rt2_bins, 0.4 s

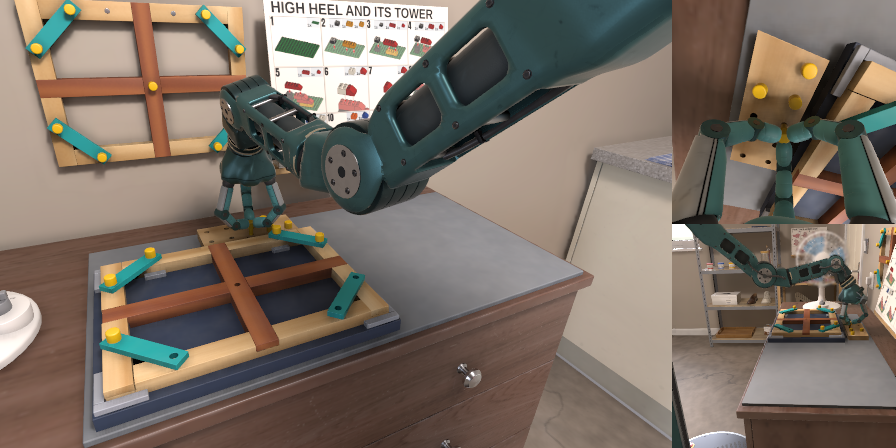R 637 -150 43, 0 0 -100, -82 57 0, 9, tips 0 -13 135, 11 6 136, -12 7 136. Base. Camera 102 296 386, 55 -71 -44, -78 -62 3

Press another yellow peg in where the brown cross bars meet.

0 114 142 158 128 128 126 244 128 128 128 128 128 128 128 128 128 128 128 128
